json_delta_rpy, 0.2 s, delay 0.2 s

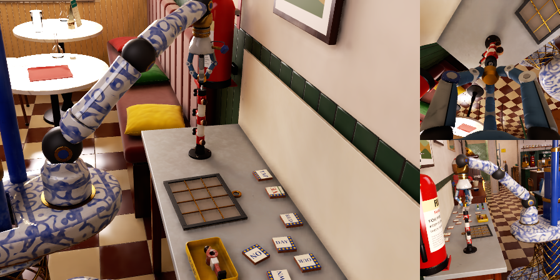R 585 134 315, 5 2 -100, -100 -3 -5, 24, tips 0 -20 145, 18 11 145, -17 10 145. Base. Camera -140 -1165 841, 45 76 -46, 87 -49 4

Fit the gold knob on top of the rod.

{"arm": {"grip": 0.06}}
